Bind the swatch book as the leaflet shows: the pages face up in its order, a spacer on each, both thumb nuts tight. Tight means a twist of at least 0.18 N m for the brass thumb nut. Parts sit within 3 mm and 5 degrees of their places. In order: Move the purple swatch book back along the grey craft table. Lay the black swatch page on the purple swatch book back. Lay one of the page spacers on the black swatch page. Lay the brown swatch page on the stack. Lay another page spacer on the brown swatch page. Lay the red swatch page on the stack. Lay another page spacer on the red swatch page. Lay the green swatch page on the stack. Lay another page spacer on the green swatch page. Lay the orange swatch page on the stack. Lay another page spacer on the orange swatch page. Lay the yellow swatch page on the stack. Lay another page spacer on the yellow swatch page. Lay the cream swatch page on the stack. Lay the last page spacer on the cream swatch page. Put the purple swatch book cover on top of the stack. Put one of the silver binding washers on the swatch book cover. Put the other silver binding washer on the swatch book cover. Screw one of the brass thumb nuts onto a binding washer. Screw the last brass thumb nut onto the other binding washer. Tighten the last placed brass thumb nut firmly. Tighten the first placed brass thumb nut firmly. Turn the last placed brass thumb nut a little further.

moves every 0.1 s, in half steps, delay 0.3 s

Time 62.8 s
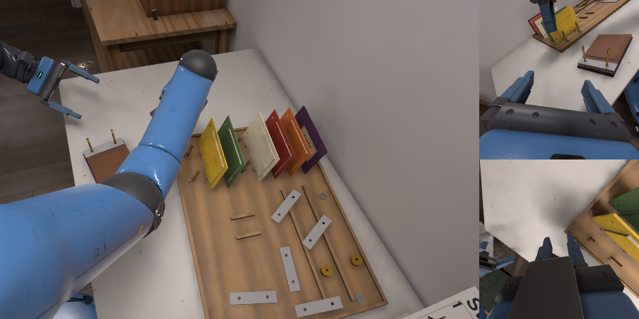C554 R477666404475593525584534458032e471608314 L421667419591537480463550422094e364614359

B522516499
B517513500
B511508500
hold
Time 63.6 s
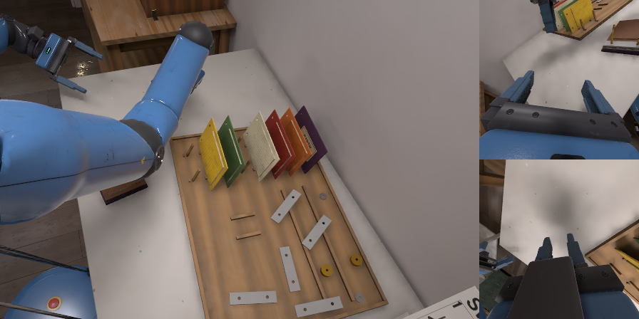C554 R475666425475594525584534457032e469608332 L418668439591537480463549421094e362614377

hold
hold
hold
hold
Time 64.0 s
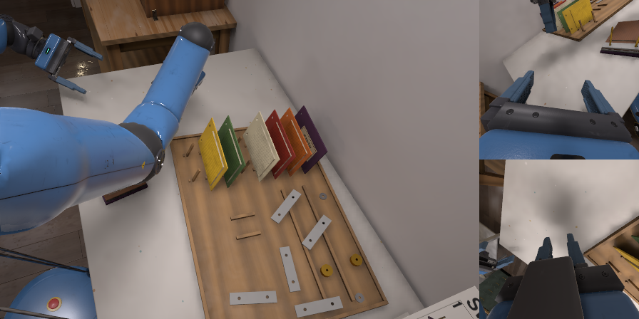C554 R475666423475593525584534457032e469608332 L419667438591537480463550422094e362614377

hold
R530498498508492503492
R563500497515484505500
R580500494521480507500
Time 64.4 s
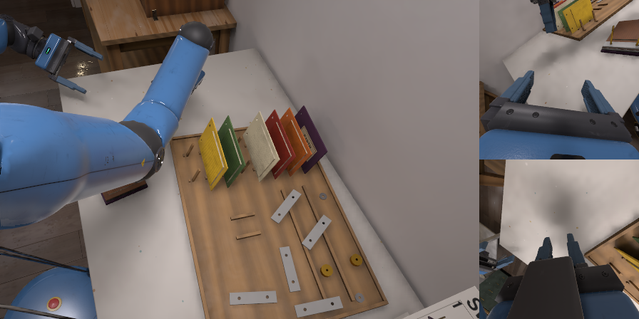C554 R475666424475593525584534457032e469608332 L419668438591537480463550422094e362614377

R584498489525480509500
R583494482526480509500
R576490476529482508500
R570486470529484508500
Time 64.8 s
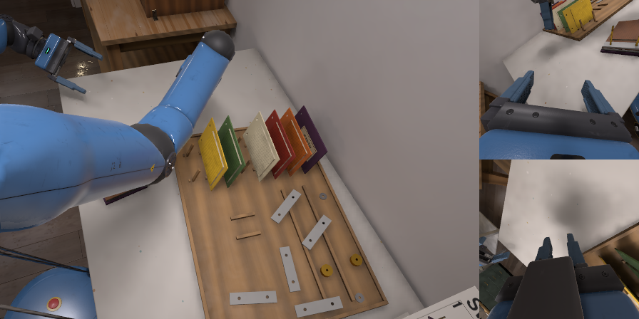C554 R488666423467589533586542473028e478608329 L418668439591537480463550422094e362614377

R564482463531486509500
R560474455532488507500
R559466447532490507500
R561460441532494505500
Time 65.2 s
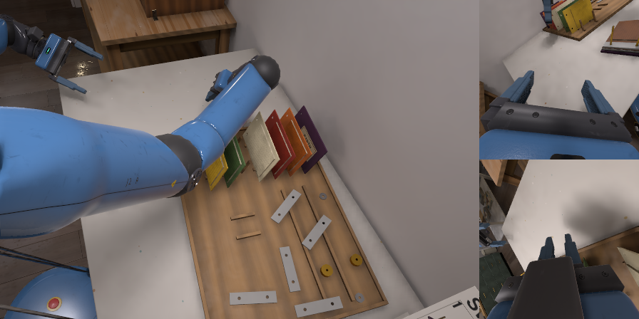C554 R505663417456577546585552495024e487608323 L419668438591537480463550422094e362614377

R566460439531496502500
R570466440527498501500
R575472444523500500500
R579484445520502497500
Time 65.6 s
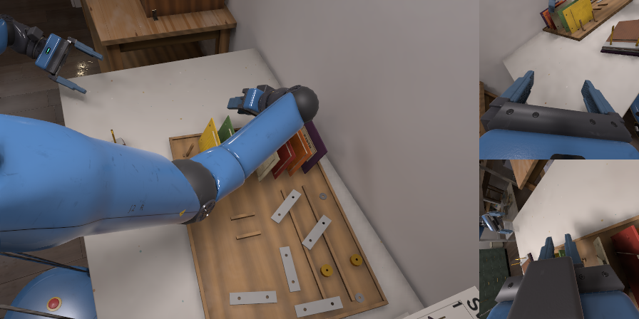C554 R519655405450562561583554514024e492612313 L419668438591537480463550422094e362614377

R581494444520504492500
R579502439520506490500
R576504436519508490500
R570502440521510488500
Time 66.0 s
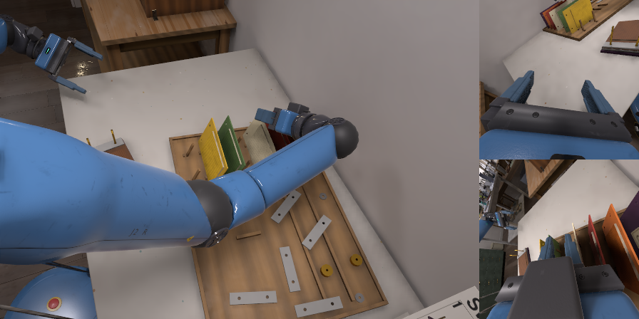C554 R536650392451551571584549523024e499610306 L419668438591537480463550422094e362614377

R560502449522510486500
R528516476512508491500
R496528501
R488522509500500500500
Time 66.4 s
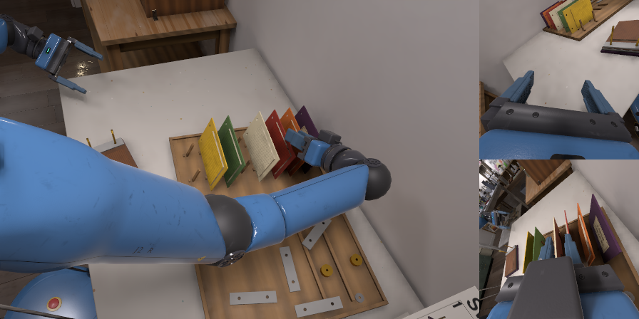C554 R553651379460542582589538524024e505609299 L419667438591537480463550422094e362614377

R494508504
hold
hold
hold
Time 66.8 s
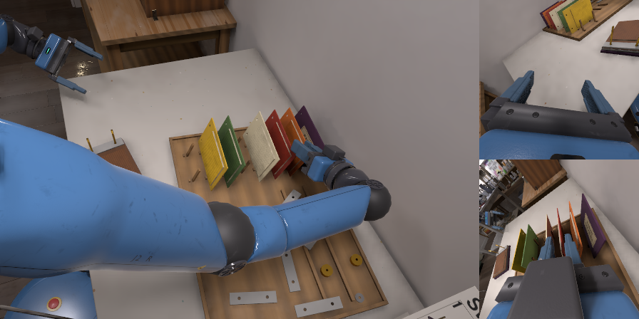C554 R553655378463540584591535524024e504610299 L419668438591537480463550422094e362614377

R491516507
R481536517
R476546521
R476546521
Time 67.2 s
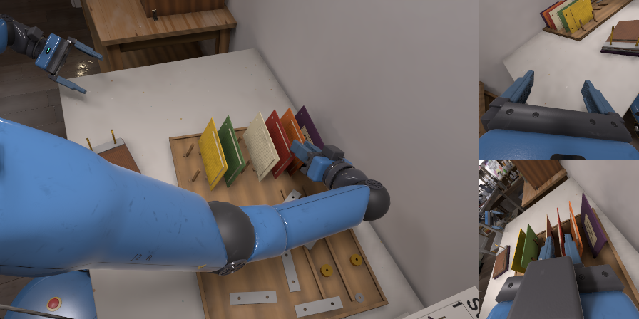C554 R553656378463540584591535524024e504610299 L419667438591537480463550422094e362614377

R479540518
R485530514
R494516506
hold
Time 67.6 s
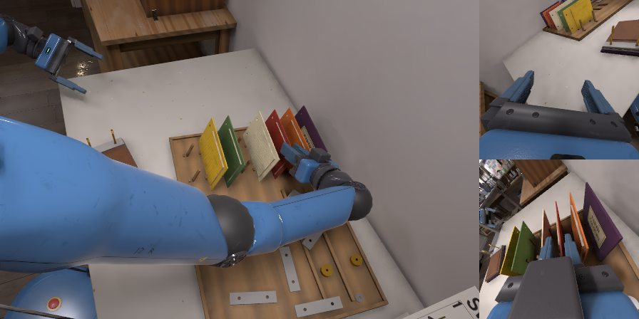C554 R549665382463540584591535524024e504609301 L419668438591537480463550422094e362614377

hold
hold
R498500499502500501476
hold
hold
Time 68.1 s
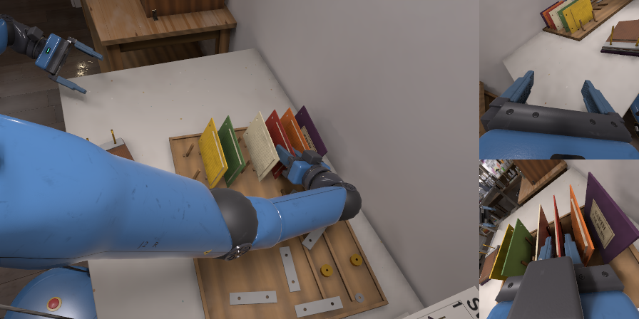C554 R547669384463540584591535524024e505608303 L419668438591537480463550422094e362614377

hold
hold
R500498500
hold
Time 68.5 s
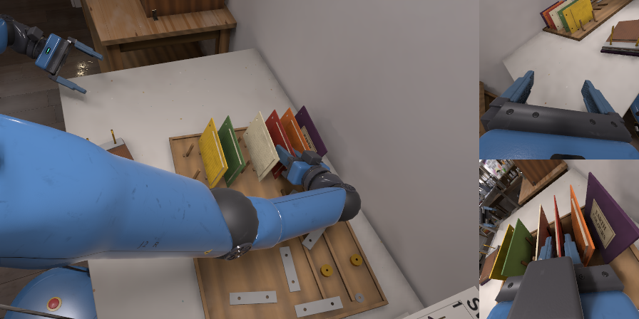C554 R546669384463539584591535524016e505608303 L419668438591537480463550422094e362614377

hold
R506482500 L501500498
R518452504 L501500492
R525428507 L500500487
R532414507 L502498484
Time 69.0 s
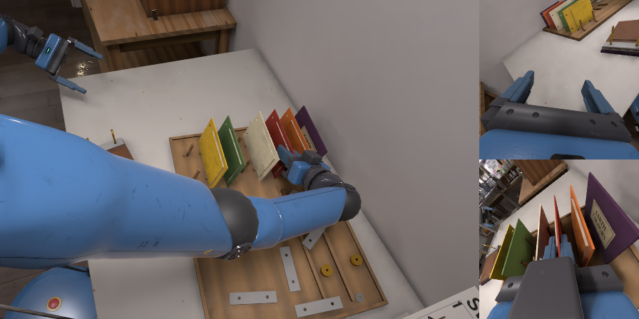C554 R547668384463539584591535524011e505608303 L419668438591537480463550422094e362614377

R516412508501500503500 L503500480
R486416510504500506500 L504500476
R449432512507498509500 L503500473
R415452512506494513500 L501500473
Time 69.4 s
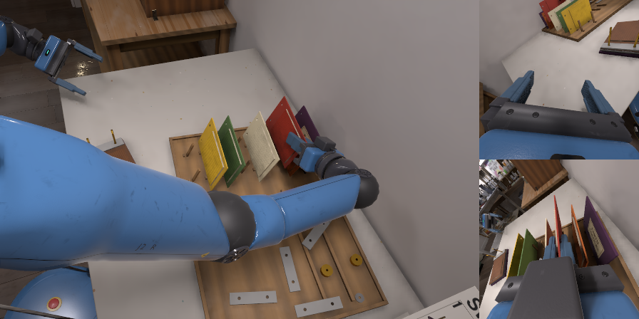C554 R552652385463539584591535524011e504609302 L419668435591537480463549422094e362617372

R395470510505492517500 L501500473
R388486505502492518500 L503500473
R386496500499490521500 L503498473
R388502494496490524500 L503498473
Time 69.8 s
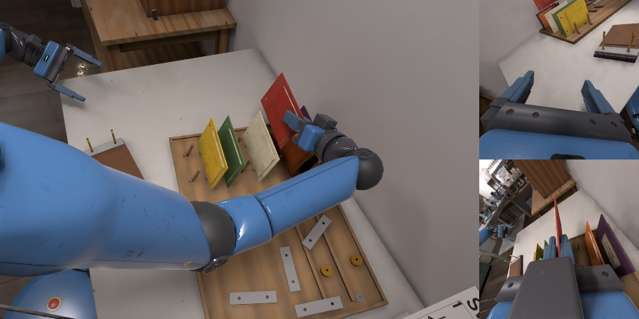C554 R542640387459535584588540526011e496614300 L420668430591537480463550422094e362619367

R389508490495488526500 L503500473
R388512486493488527500 L503500473
R392516481489488530500 L503500473
R396522476487488531500 L503498473
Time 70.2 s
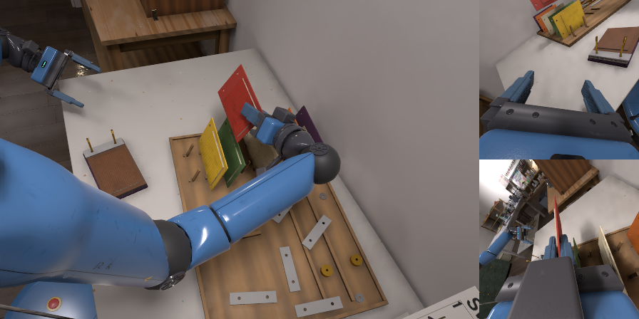C554 R514638387448528580577555531011e478623294 L420668424591537480463550422094e362622358

R401526474485488531500 L503498473
R408528472485488531500 L503498473
R414530468482488532500 L502498475
R419532465480490531500 L502500477
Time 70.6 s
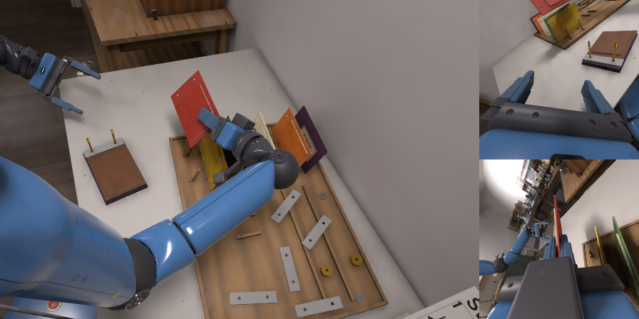C554 R490643383435522573560574531011e466626288 L421668418591537480463550422094e362624352

R423532466480492531500 L503500480
R425532465480492531500 L502498482
R432534465481492529500 L501498485
R438534465479492529500 L502500488
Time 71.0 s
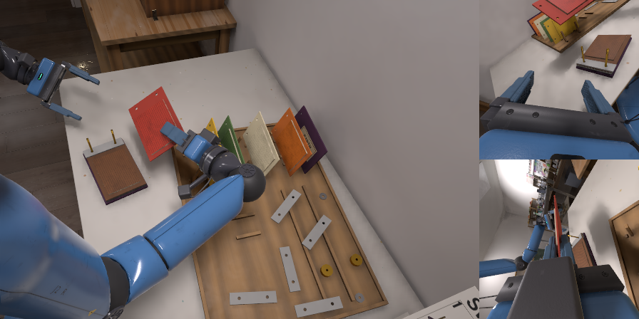C554 R473649377426515566541588525011e460627283 L421668413591537480463550422094e362625348

R447530471477494528500 L501500490
R457528476477494528500 L500500494
R472528484482496521500
R486530491490498511500
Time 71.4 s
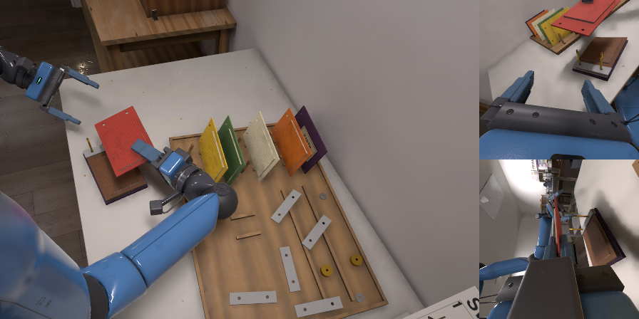C554 R456657368419506559515598510011e454627277 L422667410591537480463550422094e362626344

R495524496496498505500 L500498500
R498510499
hold
hold
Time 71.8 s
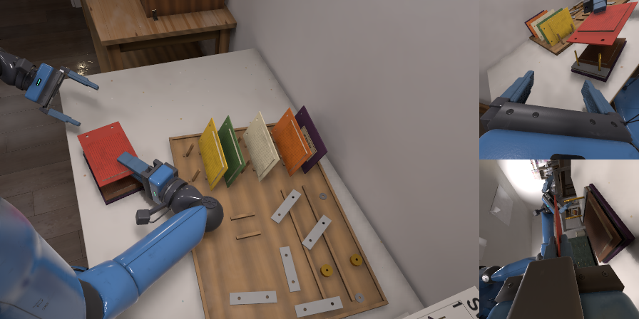C554 R451664365417501556501600499011e454627277 L422667409591537480463550422094e362626343

hold
hold
hold
hold
hold
